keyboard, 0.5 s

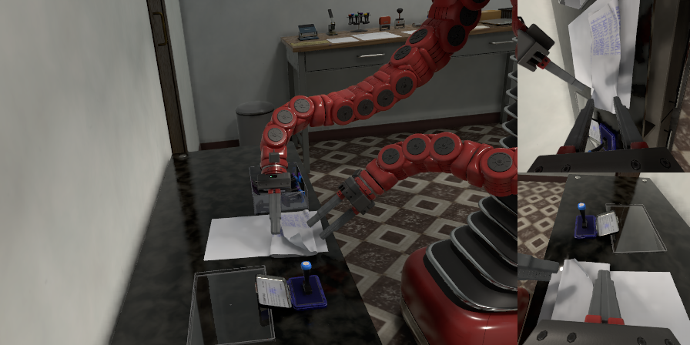R -8 541 976, -5 71 -70, -100 0 8, 0. L 94 543 966, -79 61 -8, 61 79 7, 36. Camera 1075, -3 37 93, 100 9 0

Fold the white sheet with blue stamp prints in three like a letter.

R> d1 f22 s2 L> a3 r34 s12 i17 q6 l9
